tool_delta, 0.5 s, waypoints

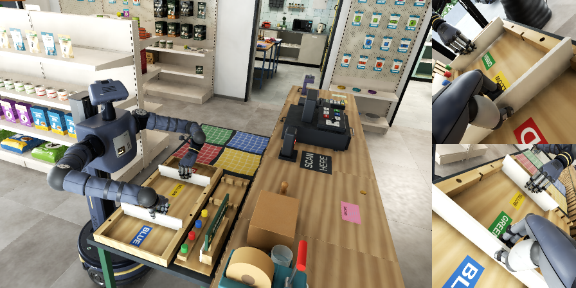R -219 865 900, -3 100 3, 18 -2 98, 2, tips 17 38 124, 23 56 125, 5 54 124, -12 51 121, -27 51 109. L -127 879 1217, -6 100 -8, 48 10 87, 1, tips 17 -38 124, 22 -55 127, 4 -53 125, -13 -51 121, -27 -50 109. Base. Camera 929, 3 49 87, 100 -5 0

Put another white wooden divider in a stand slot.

R501499504500500500498t503535481i496482491m499492496r501495498l500500500 L500500504500500500499t503468483i497522490m501509496r501504498l500501500 B500500500
